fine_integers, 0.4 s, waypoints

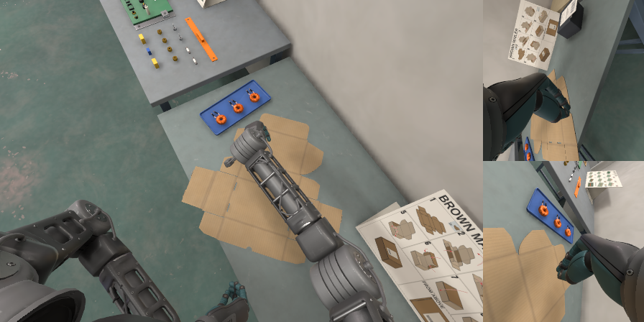R 560 115 916, 21 -41 -89, 77 62 -10, 0, tips 14 39 124, 22 48 125, 4 49 125, -12 51 122. L 104 6 916, 35 31 -88, -51 86 10, 0, tips 15 -41 124, 21 -51 125, 4 -50 125, -12 -51 122. Base. Head 26 69. Camera 210 24 1659, 33 16 -93, 44 -90 0
56034,11516,91633,11476,24802,-4094,0,1399,3889,12426,2156,4813,12485,426,4935,12472,-1230,5090,12182,10400,625,91614,-6763,26035,3020,0,1474,-4081,12378,2140,-5084,12535,427,-4975,12492,-1226,-5105,12172,0,0,0,4519,11987

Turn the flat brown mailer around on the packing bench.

56010,11542,91620,11497,24796,-4053,0,1442,4293,12316,2083,4923,12484,426,4995,12556,-1230,5136,12179,10369,612,91611,-6768,26056,3025,0,1502,-4414,12269,2089,-4831,12490,431,-4897,12455,-1226,-5152,12170,5849,8206,-2632,4467,11979
